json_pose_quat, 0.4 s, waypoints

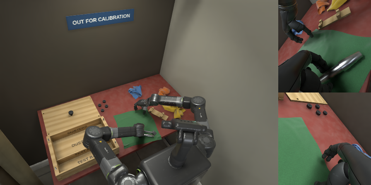R 586 -193 889, -1 0 -100, 91 42 0, 60, tips 15 9 124, 24 84 125, 7 84 125, -10 40 66, -21 39 59. L 404 -93 868, 0 0 -100, -80 60 0, 31, tips 15 -23 125, 24 -70 125, 6 -70 125, -10 -40 66, -21 -39 59. Base. Camera -194 369 2026, 60 -40 -69, -49 -87 9
{"right": {"position": [0.586, -0.193, 0.889], "rotation": [0.002, -0.539, -0.842, 0.001], "gripper": 0.060, "thumb": [0.015, 0.009, 0.124], "index": [0.024, 0.084, 0.125], "middle": [0.007, 0.084, 0.125], "ring": [-0.010, 0.040, 0.066], "little": [-0.021, 0.039, 0.059]}, "left": {"position": [0.404, -0.093, 0.868], "rotation": [0.000, -0.447, 0.894, -0.001], "gripper": 0.031, "thumb": [0.015, -0.023, 0.125], "index": [0.024, -0.070, 0.125], "middle": [0.006, -0.070, 0.125], "ring": [-0.010, -0.040, 0.066], "little": [-0.021, -0.039, 0.059]}, "base": [0.000, 0.000, 0.000]}

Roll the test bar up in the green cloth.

{"right": {"position": [0.587, -0.192, 0.888], "rotation": [0.001, -0.540, -0.842, 0.000], "index": [0.024, 0.083, 0.125], "middle": [0.006, 0.083, 0.125]}, "left": {"position": [0.403, -0.093, 0.867], "rotation": [-0.002, -0.449, 0.894, 0.001], "index": [0.024, -0.070, 0.126], "little": [-0.021, -0.039, 0.060]}, "base": [0.000, 0.000, -0.001]}
